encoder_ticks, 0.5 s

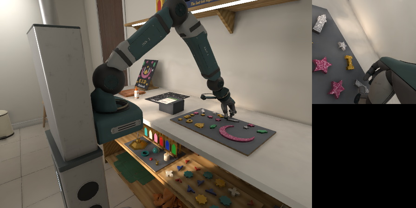R joints 18 42 106 -8 -27, 628 -185 20, 2 -29 -96, 100 6 0, 8, tips 18 31 106, 18 63 108, 6 43 74. Torso joints 615. Base. Camera -183 -563 379, 60 74 -32, 77 -63 -2
2252,2527,3253,1954,1744,8,18,31,106,18,63,108,6,43,74,615,0,0,2048

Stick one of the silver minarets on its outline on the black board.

2253,2546,3250,1939,1743,8,18,30,106,18,64,108,6,44,74,615,0,0,2048
